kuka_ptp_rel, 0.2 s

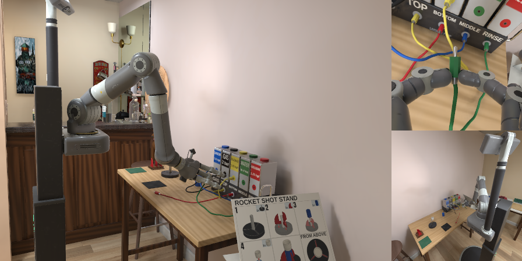R joints 50 50 8 124 -33 -56 87, 587 -273 161, 84 2 -55, 20 -94 27, 8, tips 0 -19 159, 30 95 176, 0 12 161, -30 94 176. Torso joints 910. Base. Camera -171 -1487 622, 48 86 -15, 87 -48 5

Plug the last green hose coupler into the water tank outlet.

PTP_REL {A1 -4.07, A2 -0.86, A3 1.47, A4 -0.15, A5 16.75, A6 1.76, A7 -3.17}
GRIP(0.0)
